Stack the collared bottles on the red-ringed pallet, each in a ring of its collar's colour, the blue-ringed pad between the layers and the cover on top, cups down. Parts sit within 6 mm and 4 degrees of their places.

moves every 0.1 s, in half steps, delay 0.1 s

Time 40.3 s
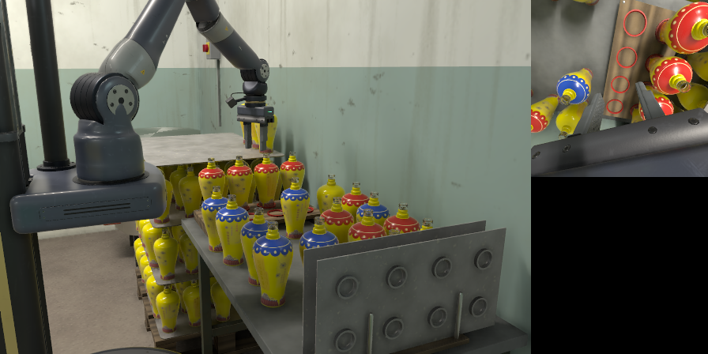C514 R501564594500600501426500567048e458451545

R593518457501520498500
R595518455501520498500
R593516455501520498500
R595518453501520498500
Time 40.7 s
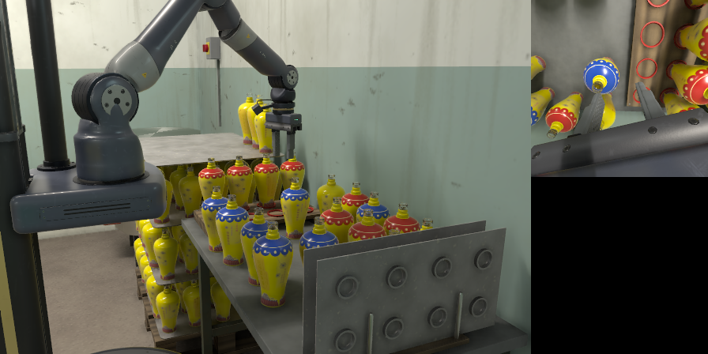C514 R522568584501600501437500578048e470458542

R593518457501518498500
R593518457501518498500
R595518455501518498500
R593516455500516500500
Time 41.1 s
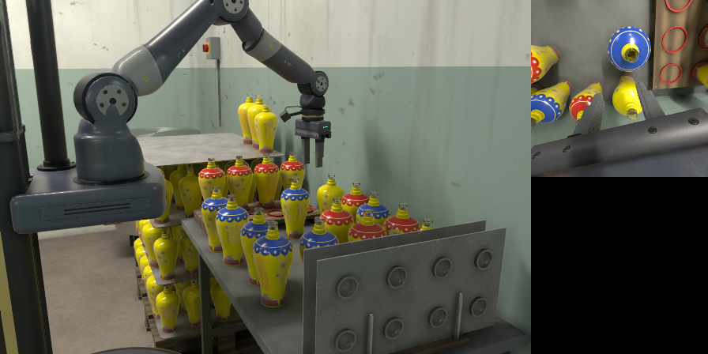C514 R543572574502600501449500586048e482468538

R591516456500514500500
R586516459501514498500
R571512467501512498500
R547508478
